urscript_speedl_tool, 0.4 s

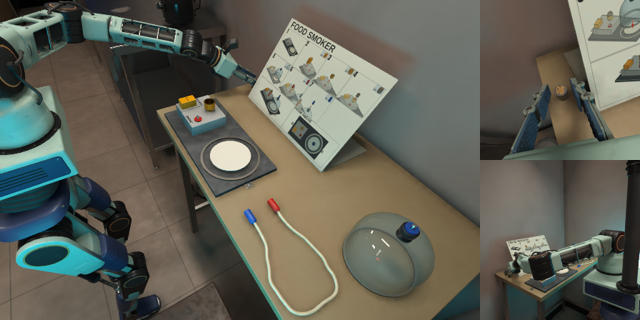R 74 544 920, 76 58 29, 36 0 -93, 43. Base. Camera 586, 3 74 67, 100 -4 0

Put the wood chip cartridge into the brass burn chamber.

speedl(in_tool([0.000, 0.000, 0.001, 0.00, 0.00, 0.00]), a=5)
rq_move(228)
set_base([0.000, 0.000, 0.000])
